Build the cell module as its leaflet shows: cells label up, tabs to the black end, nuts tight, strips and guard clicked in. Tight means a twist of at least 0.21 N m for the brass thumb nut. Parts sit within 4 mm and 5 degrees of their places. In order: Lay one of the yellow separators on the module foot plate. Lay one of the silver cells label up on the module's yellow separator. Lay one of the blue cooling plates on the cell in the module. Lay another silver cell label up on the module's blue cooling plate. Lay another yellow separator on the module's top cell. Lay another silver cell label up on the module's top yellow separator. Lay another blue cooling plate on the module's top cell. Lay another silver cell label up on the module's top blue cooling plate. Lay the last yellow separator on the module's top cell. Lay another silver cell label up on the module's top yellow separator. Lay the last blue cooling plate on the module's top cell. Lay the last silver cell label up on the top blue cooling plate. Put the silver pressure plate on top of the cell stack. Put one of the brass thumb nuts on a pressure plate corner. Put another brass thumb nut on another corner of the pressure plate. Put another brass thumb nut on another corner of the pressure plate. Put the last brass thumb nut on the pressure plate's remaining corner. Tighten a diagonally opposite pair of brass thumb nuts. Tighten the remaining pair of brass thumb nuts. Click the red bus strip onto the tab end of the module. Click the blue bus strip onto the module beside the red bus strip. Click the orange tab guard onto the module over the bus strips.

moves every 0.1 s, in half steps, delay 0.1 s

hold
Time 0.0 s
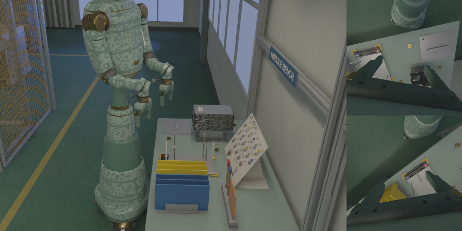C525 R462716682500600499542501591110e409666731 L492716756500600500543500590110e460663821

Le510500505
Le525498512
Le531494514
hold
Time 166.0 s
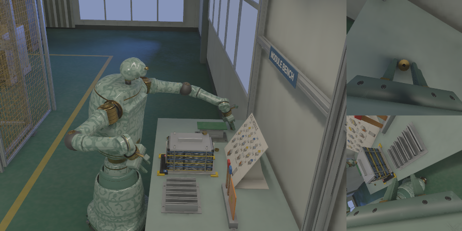C525 R475729590542581541475554420034e389700600 L613786806539591511525501403028e524715816

hold
L498484500
L498458500
L496428496500506500500
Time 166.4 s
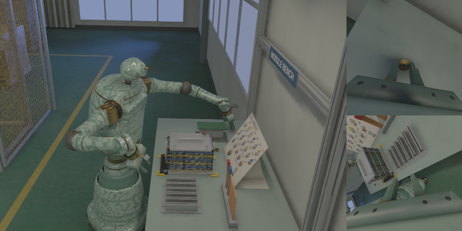C525 R475729590542581541475554420034e389700600 L613782806539591511526501403027e524712818

L493404490500516500500
L487392477500526500500
L481394461500532502500
L470412440500532502500
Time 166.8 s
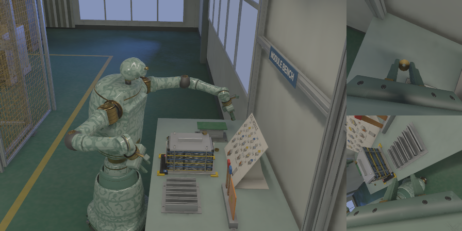C525 R475729590542581541475554420034e389700600 L611760801541591504508501400027e522701826

L459438417498532500500
L452458401498534500500
L451468395500534502500
L449472392500532502500
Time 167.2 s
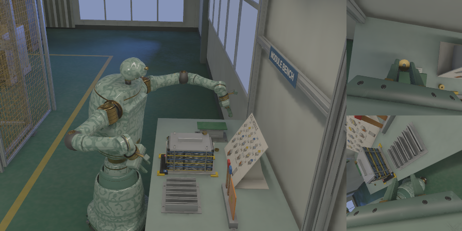C525 R475729590542581541475554420034e389700600 L602750781540591494484501401027e521696827

L449472392498532500500
L447472392498532500500
L447472392500530502500e512480469
L449474392500530502500e517476457
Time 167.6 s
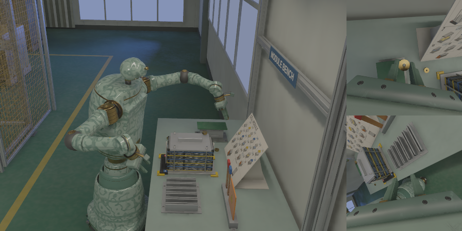C525 R475729590542581541475554420034e389700600 L591744757538591485461500408027e523693821

L449474394500530500500
L449474396498530500500
L448476398498528500500
L450480401498526500500
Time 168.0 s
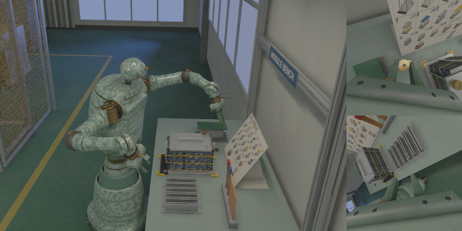C525 R475729590542581541475554420034e389700600 L580739734533591476442500419027e527689811

L454486407500520500500
L456490411500516500500
L457492415498514500500
L459496419498510500500
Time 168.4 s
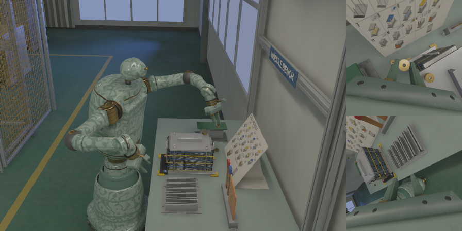C525 R475729590542581541475554420034e389700600 L570736713530591472431500427027e530688797

L461500421500508500500
L461500423500508500500
L461500423498508500500
L463502423498506500500
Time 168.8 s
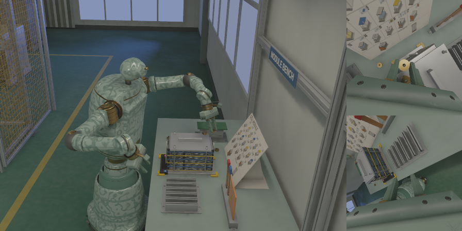C525 R475729590542581541475554420034e389700600 L562737696527591470427500432027e530688783

L463502423500506500500
L461500423500506498500
L461500423500508498500
L463502427498508500500
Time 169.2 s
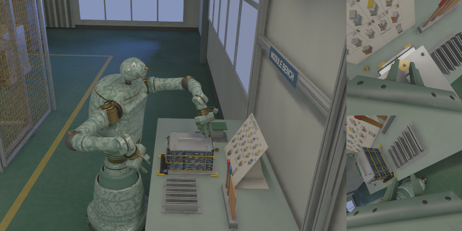C525 R475729590542581541475554420034e389700600 L554737678526592469424500435027e527688767

L466502436498506500500
L475500454
L489498479
hold
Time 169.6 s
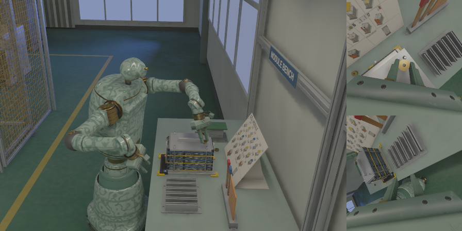C525 R475729590542581541475554420034e389700600 L549738668526591468422500437027e524688758

hold
hold
L509500491
L517502481
